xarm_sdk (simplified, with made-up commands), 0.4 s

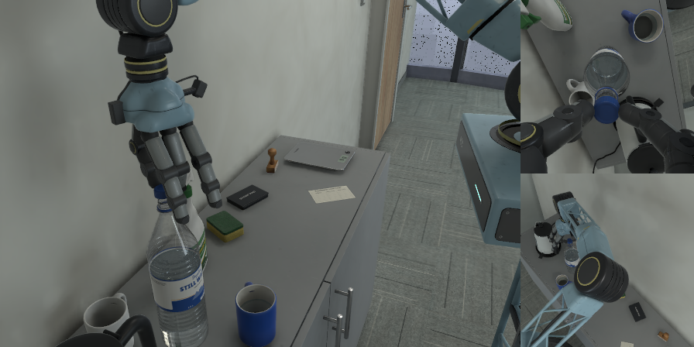R 675 258 357, 0 0 -100, -85 53 0, 25, tips 0 -26 175, 30 97 176, 0 22 177, -30 96 176. Camera 352 817 706, 24 -85 -48, -97 -26 -3
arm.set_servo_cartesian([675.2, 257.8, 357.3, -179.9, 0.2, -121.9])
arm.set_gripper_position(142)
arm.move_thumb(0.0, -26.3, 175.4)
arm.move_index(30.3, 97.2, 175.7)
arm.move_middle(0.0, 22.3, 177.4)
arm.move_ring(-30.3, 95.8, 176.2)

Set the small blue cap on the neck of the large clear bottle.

arm.set_servo_cartesian([675.4, 258.1, 350.3, -179.9, 0.1, -122.0])
arm.set_gripper_position(59)
arm.move_thumb(0.0, -15.7, 171.7)
arm.move_index(30.3, 97.6, 175.6)
arm.move_middle(0.0, 6.6, 171.6)
arm.move_ring(-30.3, 95.7, 176.3)
